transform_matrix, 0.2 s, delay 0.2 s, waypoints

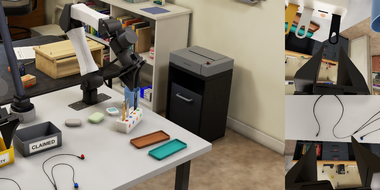R 326 -296 919, 52 2 -85, -20 98 -10, 75. L 298 317 944, 57 21 -79, -35 94 -1, 32. Camera 1494 -913 1694, -62 67 -42, 72 69 4
right matrix: -0.830 -0.195 0.522 0.326 -0.218 0.976 0.019 -0.296 -0.513 -0.098 -0.853 0.919; gripper: 0.075
left matrix: -0.740 -0.353 0.573 0.298 -0.282 0.936 0.211 0.317 -0.610 -0.005 -0.792 0.944; gripper: 0.032

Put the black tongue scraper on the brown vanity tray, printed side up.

left matrix: -0.738 -0.354 0.574 0.302 -0.278 0.935 0.220 0.320 -0.614 0.003 -0.789 0.918
